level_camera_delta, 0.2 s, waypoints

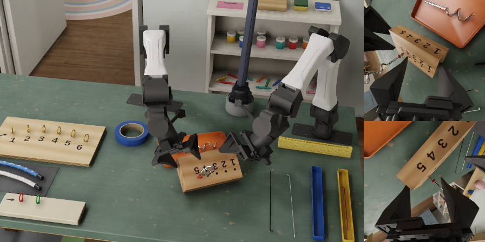R 27 1122 1350, 46 85 -26, 87 -49 -7, 75. L 155 1116 1389, -61 79 -1, 69 54 49, 75. Camera 1218, 1 59 81, 100 -1 0

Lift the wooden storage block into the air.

R511486483 L513496474538502510500
